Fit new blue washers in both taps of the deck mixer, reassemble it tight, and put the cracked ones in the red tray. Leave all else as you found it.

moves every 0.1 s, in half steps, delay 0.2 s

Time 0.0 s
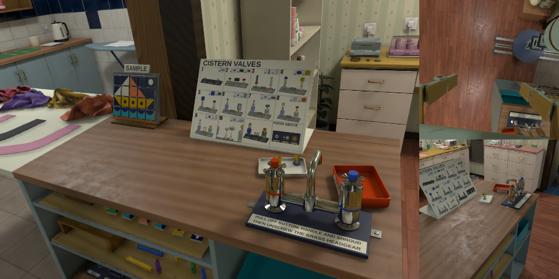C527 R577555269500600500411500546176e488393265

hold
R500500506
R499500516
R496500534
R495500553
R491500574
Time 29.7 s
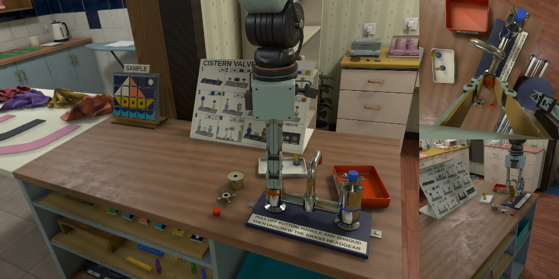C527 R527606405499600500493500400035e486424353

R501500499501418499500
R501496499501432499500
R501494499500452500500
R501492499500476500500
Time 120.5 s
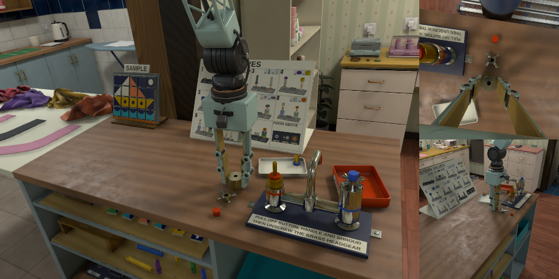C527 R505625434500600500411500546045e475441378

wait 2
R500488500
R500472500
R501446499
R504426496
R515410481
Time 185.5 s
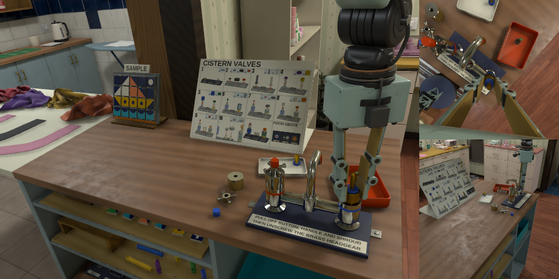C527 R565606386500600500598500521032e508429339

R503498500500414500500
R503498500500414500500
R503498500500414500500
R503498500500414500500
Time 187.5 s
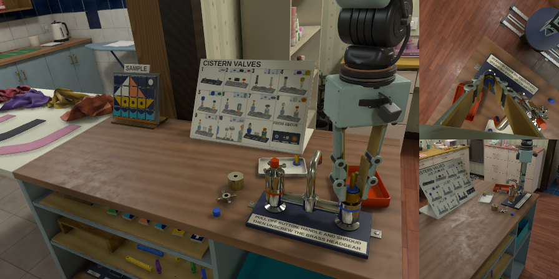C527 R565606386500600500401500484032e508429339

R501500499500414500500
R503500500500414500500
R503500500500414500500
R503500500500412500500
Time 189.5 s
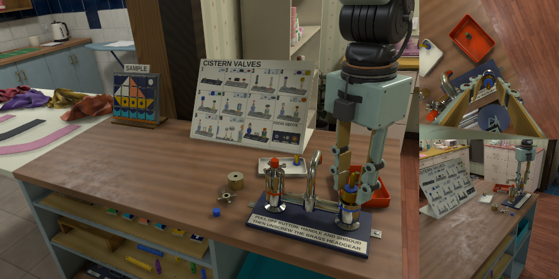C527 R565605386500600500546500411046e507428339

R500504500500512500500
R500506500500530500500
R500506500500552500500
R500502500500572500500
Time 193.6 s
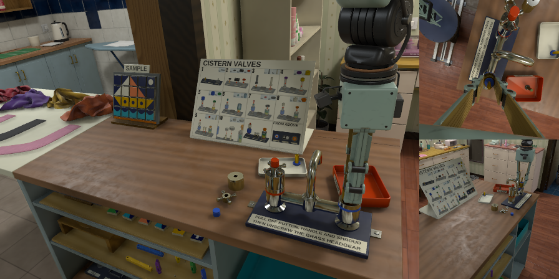C527 R565606386500600500527500596032e508429339

R500500500500430500500
R499500499500418500500
R499500499500416500500
R499500499500418500500
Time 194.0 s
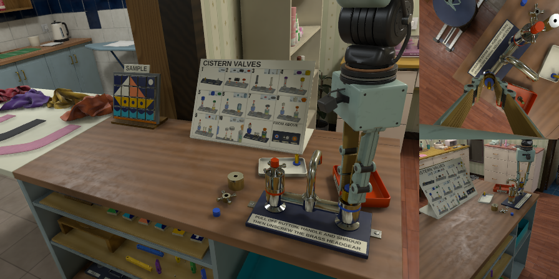C527 R565606386500600500480500598032e508429339

R499500499500418500500
R499500499500418500500
R500500497500416500500
R500500497500416500500
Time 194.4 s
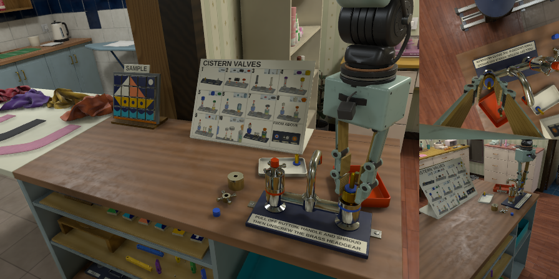C527 R565606386500600500428500570032e508429339

R500500497500416500500
R500500497500418500500
R501500496500418500500
R501500496500416500500
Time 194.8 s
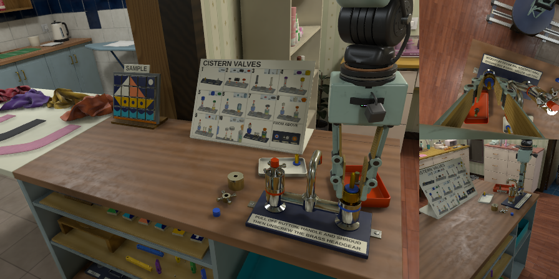C527 R565606386500600500401500516032e508429339

R501500496500416500500
R501500496500418500500
R503500497500418500500
R504500496500416500500
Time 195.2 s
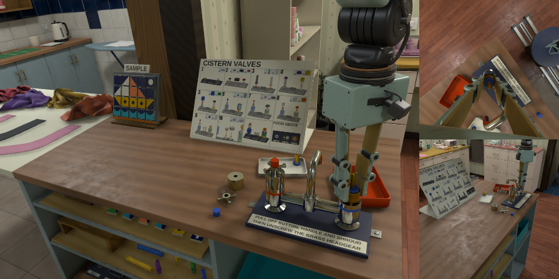C527 R564605386500600500410500457032e507429339

R504500496500416500500
R506500497500416500500
R506500497501418499500
R506500497501422499500
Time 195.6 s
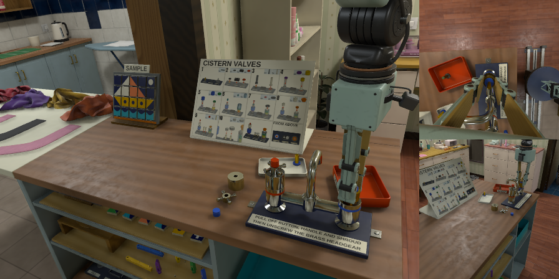C527 R564605386500600500451500413032e507429339

R506498497500436500500
R507494498501454499500
R504494498501476499500
hold
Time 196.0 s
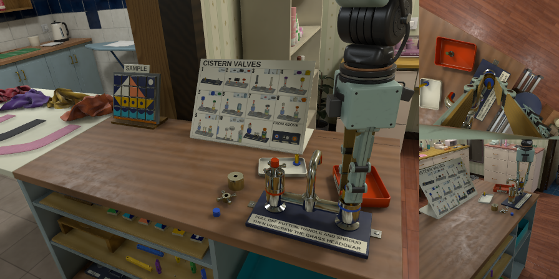C527 R564605386499600500496500400032e508429339

hold
hold
hold
hold
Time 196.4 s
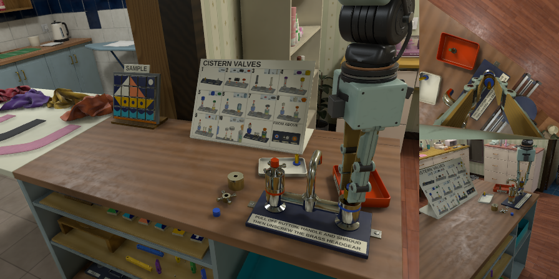C527 R565605385500600501499501400032e507428338

hold
R500488500500506500500
R500474500500514500500
R500448500500526500500
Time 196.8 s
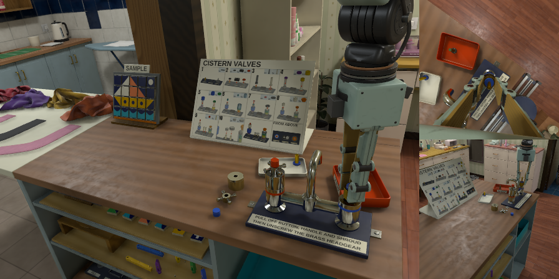C527 R565604386500600500497501400032e507428338

R496428502499538501500
R479410511499550501500
R461408521499556501500
R433424533499558501500
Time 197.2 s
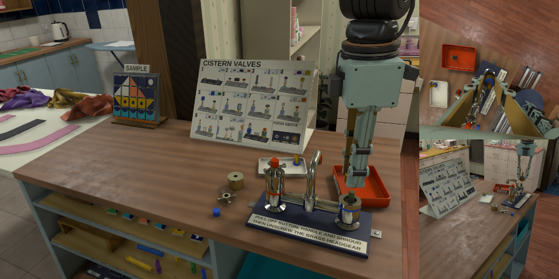C527 R563591386500600501471501404032e500420334

R415446544499558501500
R401474550499560501500
R399490553500560503500
R397500552502560504500
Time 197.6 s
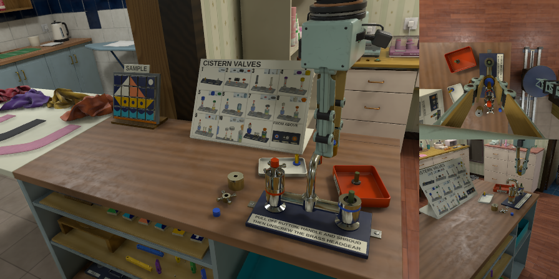C527 R547578395501600500434501425032e486411335

R397502552502558504500
R396504553502558504500
R397508555500560503500
R400524552500558503500
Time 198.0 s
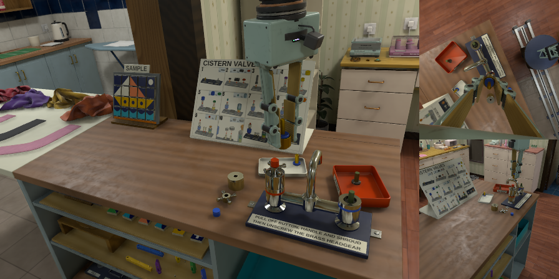C527 R526579406501600500408501460032e475409341

R407544547503554503500
R412564544503550503500
R418574541503546503500
R421580541503546503500
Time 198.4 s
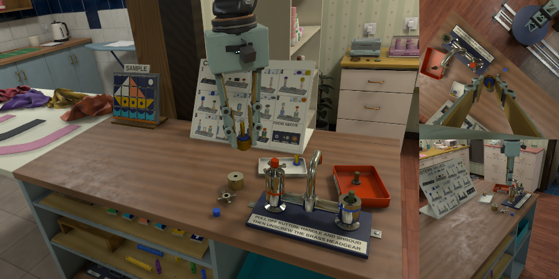C527 R506586416502600499400502499032e466411351

R424580541503544503500
R425580539503540503500
R428584536503536503500
R440588529503528503500
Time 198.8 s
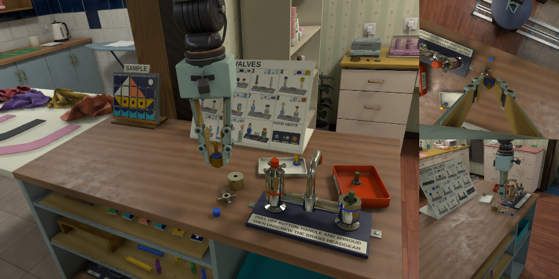C527 R490603424501600499405501531032e461421365

R457590523503520503500
R478578512
R492556503
R501534499503500500500
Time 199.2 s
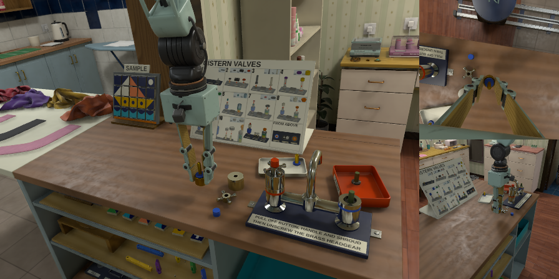C527 R480621429500600499411501545032e459432378

R501522499
R500510500
hold
hold
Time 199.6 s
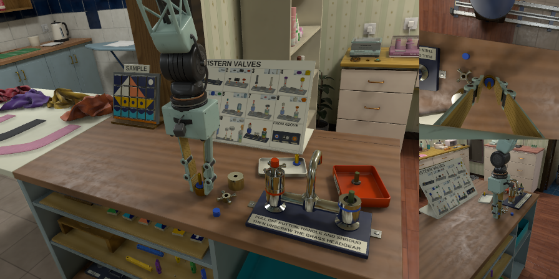C527 R480626429500600500411500546032e461435380

R500504500500500500519
hold
hold
hold
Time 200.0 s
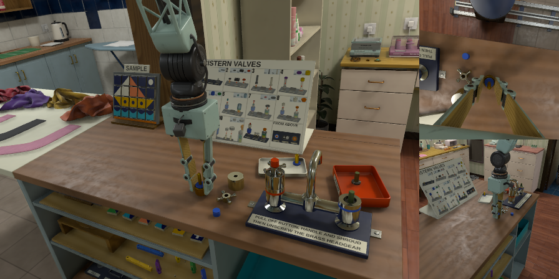C527 R480626429500600500411500546038e461435380

hold
hold
R500492500
R500478500
R500454500
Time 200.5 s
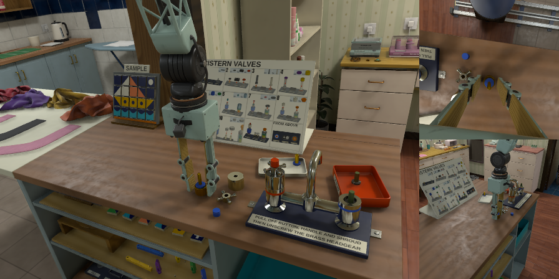C527 R480626429500600500411500546052e460435380

R500428500
R500410500499500501479
R501402499
R511402494
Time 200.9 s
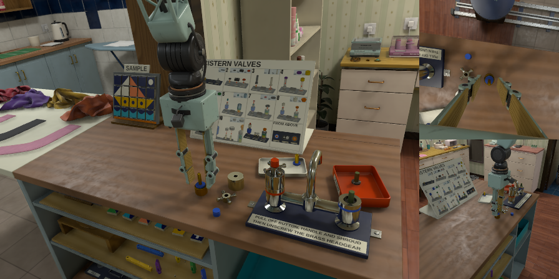C527 R480615429500600501411500546052e458426373

R526402486
R546408477
R564416469
R579430462
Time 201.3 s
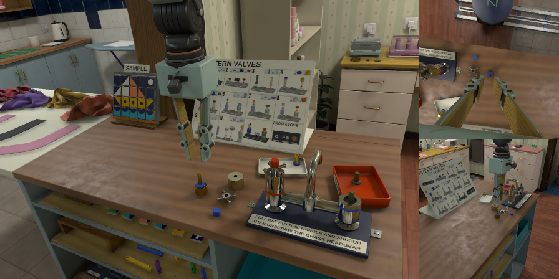C527 R483594427500600501411500546031e456414359

R590448456
R597470451
R601488447
R603498448
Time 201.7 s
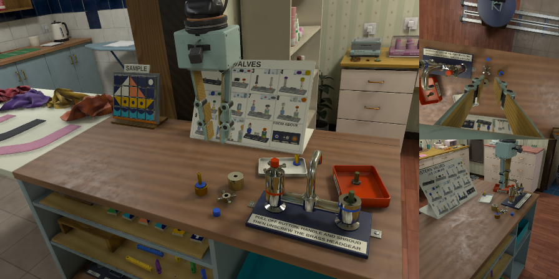C527 R500581419499600501411499545031e463408348

R603502448
R602502450
R601502447498500496500
R602502450
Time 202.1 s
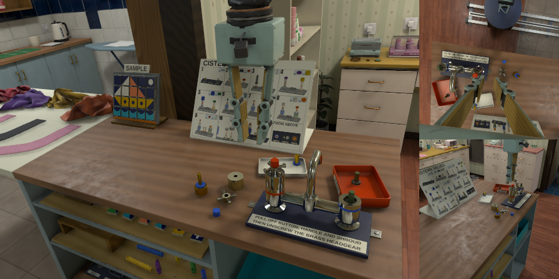C527 R521580408498600501411498545031e475410342

R603500448
R603502448
R601506447
R595518451
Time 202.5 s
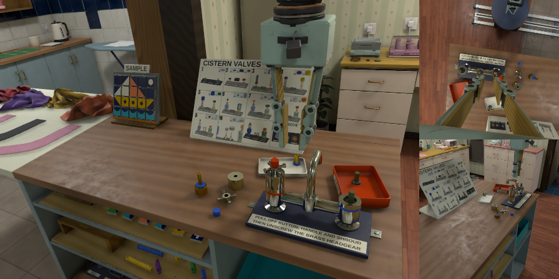C527 R542580397499600501411498545031e487412336

R588540456
R567566467
R543588480
R519594491
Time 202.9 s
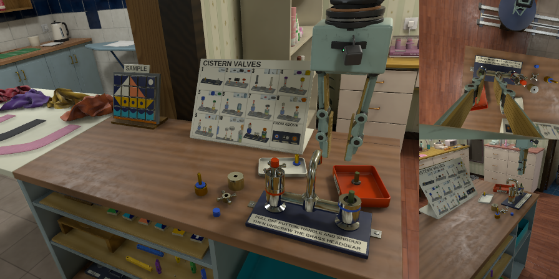C527 R561585387498600501411498545031e499419333

R506584497
R500562500
R499542501
R499522501
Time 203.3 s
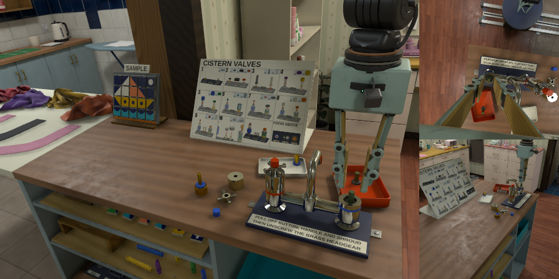C527 R565603385499600500411499546031e507428338

hold
hold
R500500500
R500502500500500500470
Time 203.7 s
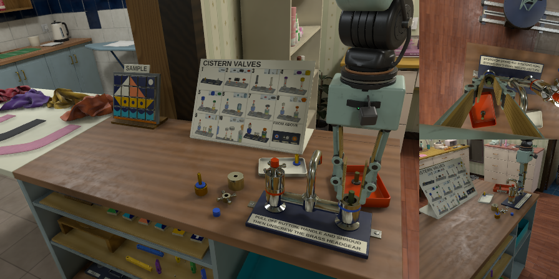C527 R565607386500600500411500545031e508430339

hold
hold
hold
hold
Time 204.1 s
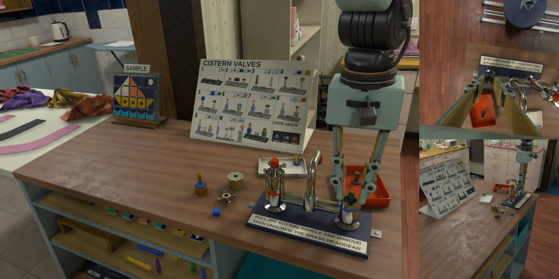C527 R565607386500600500411500545022e508430339

hold
hold
hold
R500490500
R500478500
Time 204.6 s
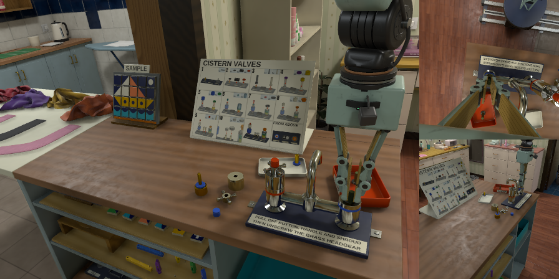C527 R565607386500600500411500545010e508430339

R500460500
R502450504
R510452515
R522464532
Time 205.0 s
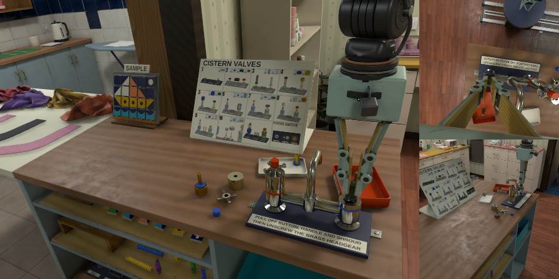C527 R565600386500600500411500545010e505425337

R539484555
R551496572
R559504583
R559508583
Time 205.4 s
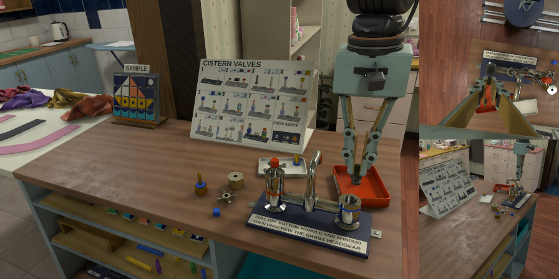C527 R572594396499600499411500545010e507429341

R552520573
R542540558
R525566534
R512584517
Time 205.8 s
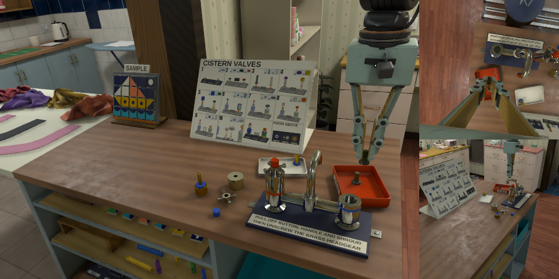C527 R583598411498600498411499545010e513443350

R504592504
R501586501
R500568500
R499546499
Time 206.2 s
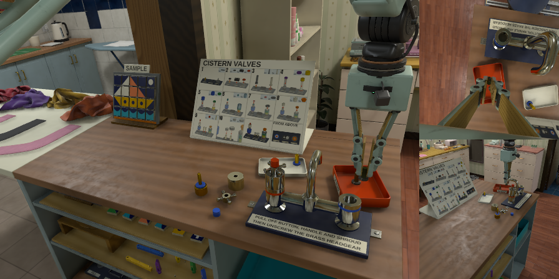C527 R584616413499600500411500545010e518454355

R499526499
R500518500
hold
R500504500
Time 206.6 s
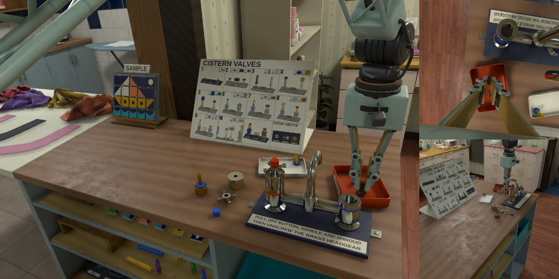C527 R584623413500600500411500545010e520457356

hold
hold
hold
R500502500500500500516
hold
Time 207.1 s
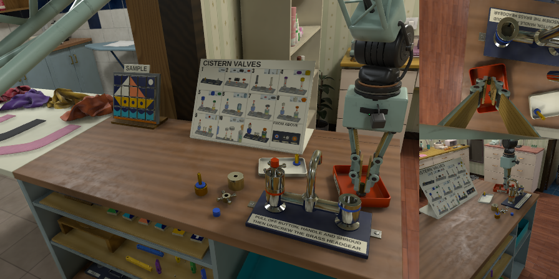C527 R584623413500600500411500545010e520458356

hold
hold
R500498500
R500486500
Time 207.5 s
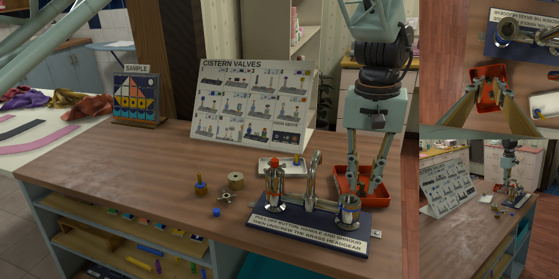C527 R584624413500600500411500545027e520458356

R500472500500500500504
R500454500
R497446506
R487464520
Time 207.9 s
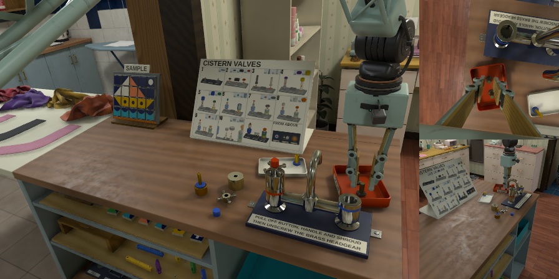C527 R584618413500600500411500545030e518454355

R472494536
R455518560
R443520576
R436514586
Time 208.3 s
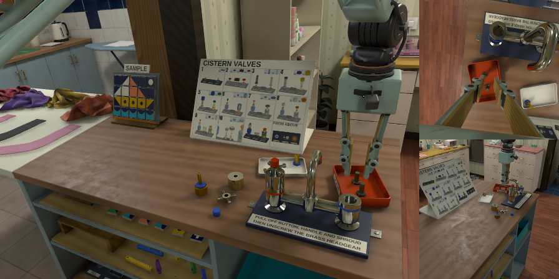C527 R579615420500600500411500545031e514453358

R437508589
R438500587
R436500586
R439502583
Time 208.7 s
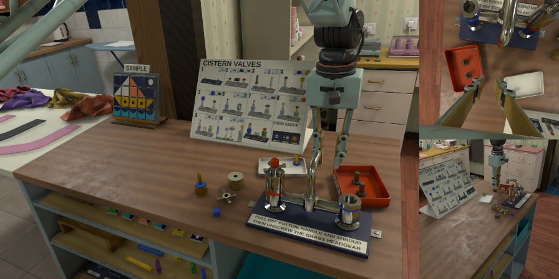C527 R566616438500600499411501545031e506457370

R445500574
R459500555
R474500533
R488500516
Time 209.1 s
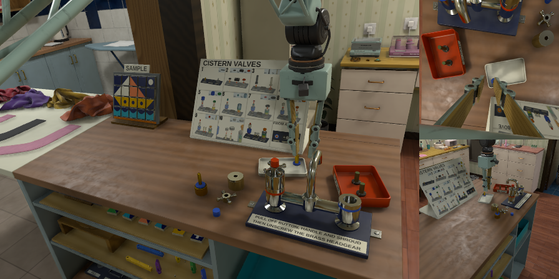C527 R554617453501600499411501545031e498461378

hold
hold
hold
R501514499
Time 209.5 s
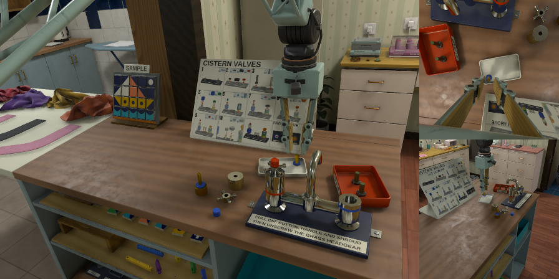C527 R553617455500600500411500545031e498461379

R501528499
R501534499
R501526499
R501512499
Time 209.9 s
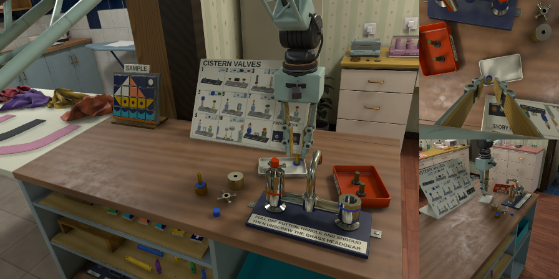C527 R553621455500600500411500545031e499464380

R500504500
hold
R500500500500500500470
R500500500
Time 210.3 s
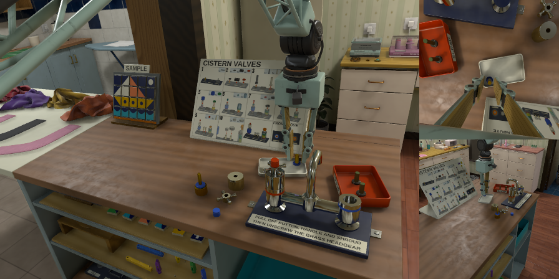C527 R553623455500600500411500545031e499465380

hold
hold
hold
hold
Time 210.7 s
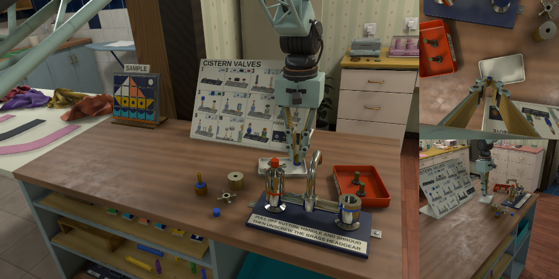C527 R553623455500600500411500545011e499465380

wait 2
R500488500
R500474500
R500448497
R501428496
